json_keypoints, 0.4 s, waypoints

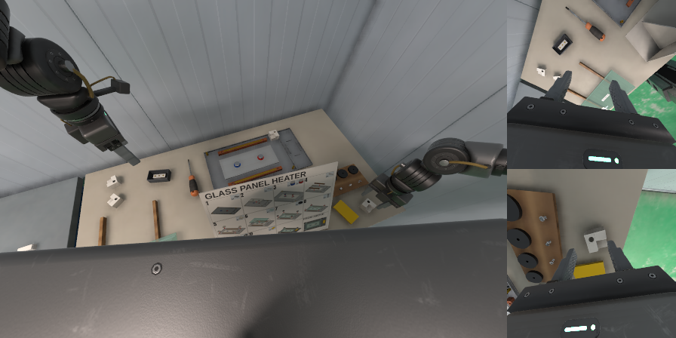R 309 -485 915, 0 0 -100, -83 -56 0, 58. L 391 302 1198, 0 0 -100, -79 -62 0, 70. Base. Camera 116 -4 1551, 49 -3 -87, -6 -100 0
{"right": {"points": [309.6, -484.8, 1035.2, 341.1, -462.9, 915.1, 277.1, -506.6, 915.3]}, "left": {"points": [390.9, 302.5, 1317.6, 356.0, 274.6, 1197.4, 426.7, 330.3, 1197.7]}, "base": [0.0, 0.0, 0.000]}

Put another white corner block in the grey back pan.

{"right": {"points": [300.7, -490.8, 1000.0, 331.7, -468.0, 879.9, 268.7, -513.4, 880.2]}, "left": {"points": [391.3, 302.5, 1317.4, 356.4, 274.6, 1197.3, 427.1, 330.3, 1197.5]}}
